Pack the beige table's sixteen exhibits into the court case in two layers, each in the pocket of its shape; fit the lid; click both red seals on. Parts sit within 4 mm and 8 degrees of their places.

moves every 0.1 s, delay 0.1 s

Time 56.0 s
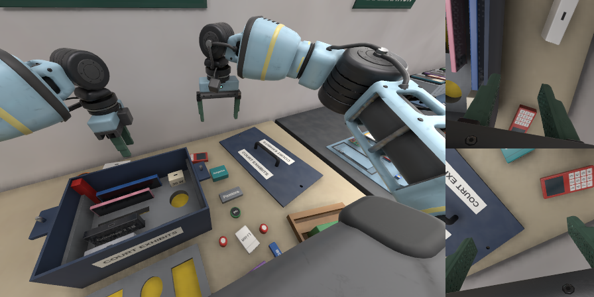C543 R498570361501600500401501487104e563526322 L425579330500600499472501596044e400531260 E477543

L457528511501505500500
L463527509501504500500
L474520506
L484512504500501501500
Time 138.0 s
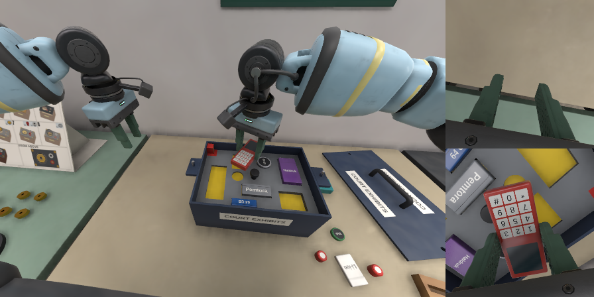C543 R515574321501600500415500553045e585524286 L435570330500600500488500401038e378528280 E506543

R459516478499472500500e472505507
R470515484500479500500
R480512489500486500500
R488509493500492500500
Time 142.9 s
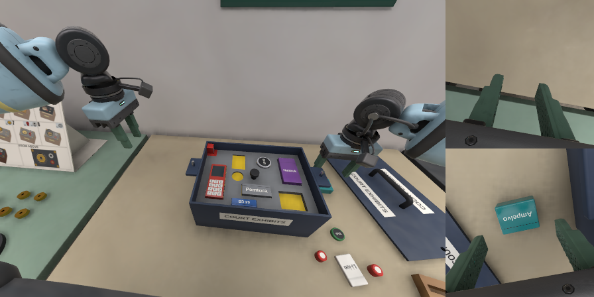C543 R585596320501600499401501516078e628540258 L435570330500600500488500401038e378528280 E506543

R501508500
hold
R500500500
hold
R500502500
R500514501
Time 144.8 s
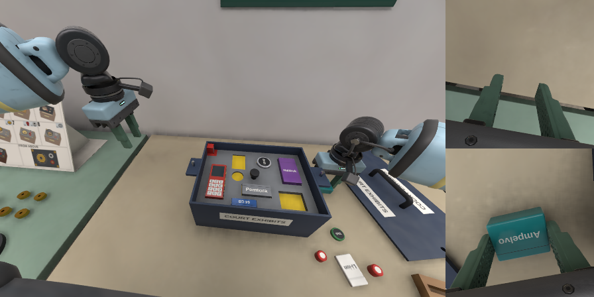C543 R585611320501600499401501516059e628547258 L435570330500600500488500401038e378528280 E506543

R500481500e500489500
R500469500
R499460499
R497450498
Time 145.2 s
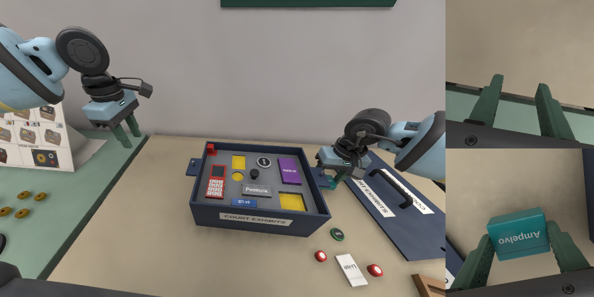C543 R585604320500600499401501516059e628543258 L435570330500600500488500401038e378528280 E506543

R495444496
R492444494e497476502
R489450492e495476501
R484462489
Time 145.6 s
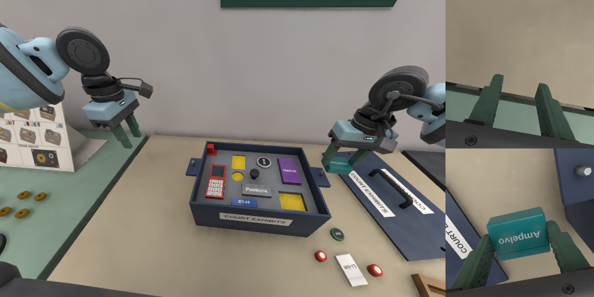C543 R583580319500600500401500516059e628534258 L435570330500600500488500401038e378528280 E506543

R477474486500499500500
R466486480
R457494474500498500500
R453499471
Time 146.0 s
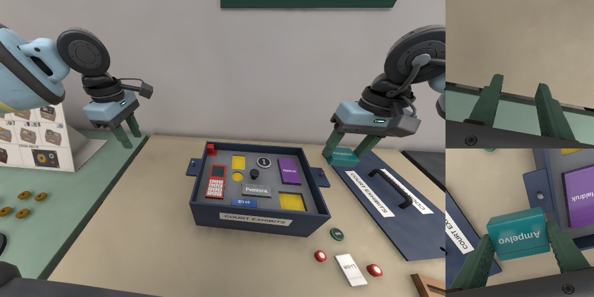C543 R572568313500600500401500515059e625528260 L435570330500600500488500401038e378528280 E506543

R453503471499499500500e484492515
R459512474499499500500e487495513
R468520479
R478525485500499501500
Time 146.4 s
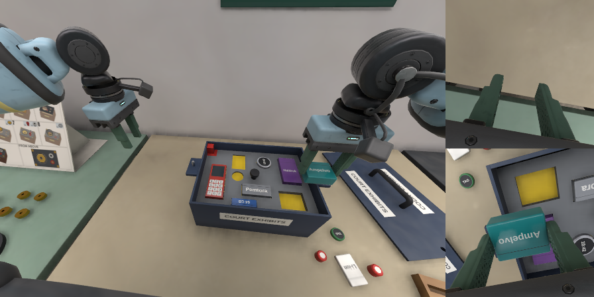C543 R552569300501600500401501513059e619525265 L435570330500600500488500401038e379528280 E506543

R486525491
R492520495
R495514497
R498508498
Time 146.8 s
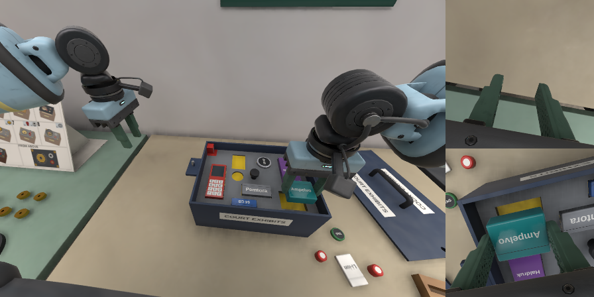C543 R545579296501600500401501512059e616529269 L435570330500600500488500401038e378528280 E506543

hold
hold
hold
R500503501
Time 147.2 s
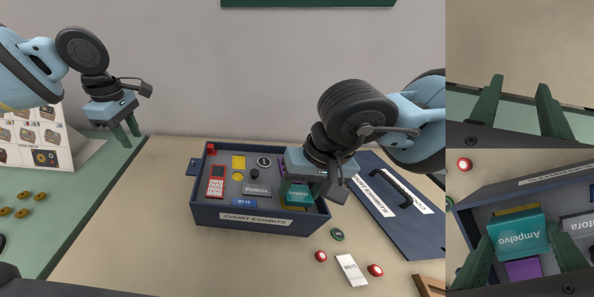C543 R545582295500600500401500512059e616530269 L435570330500600500488500401038e378528280 E506543

R500506501
R500507501
R500507501
R500507500
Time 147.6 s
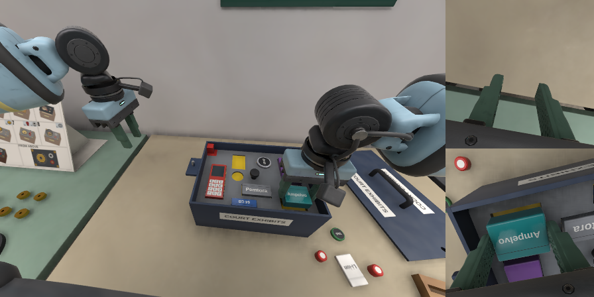C543 R545584296501600500401501512059e616531270 L435570330500600500488500401038e378528280 E506543

R500506500
R500506500
R500506500
R500505500
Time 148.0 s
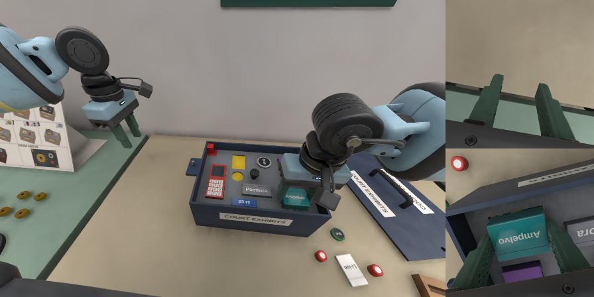C543 R545587296500600500401500512059e616533270 L435570330500600500488500401038e378528280 E506543

R500504500
Re499497500
hold
hold
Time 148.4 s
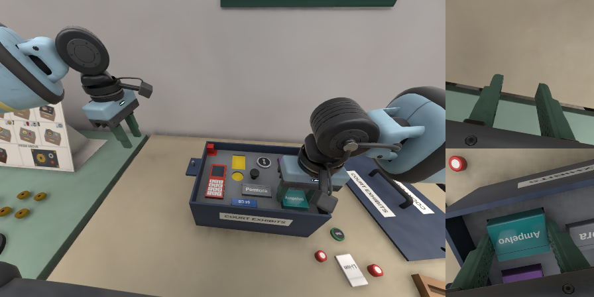C543 R545588296501600500401501512059e616533270 L435570330500600500488500401038e378528280 E506543

hold
R500500500500500500510
R500500501500500500506
hold
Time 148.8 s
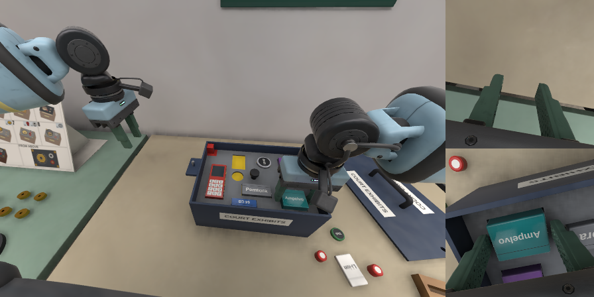C543 R545588296501600500401501512068e616533270 L435570330500600500488500401038e378528280 E506543

R500498500
R500488500
R501478500500501500485
R507473501500502500500
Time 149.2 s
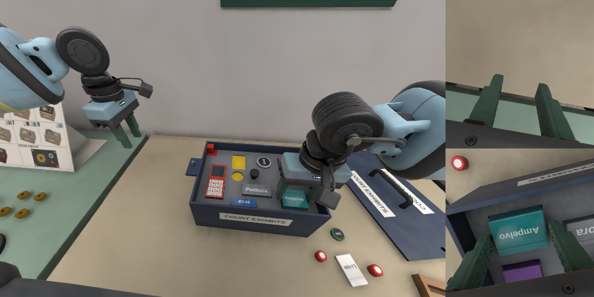C543 R545585296500600500401500512058e616532270 L435570330500600500488500401038e378528280 E506543

R514475501500504500500
R529480503500508500500
R544487505500513500500e524498472
R554490506500516500500e528500465
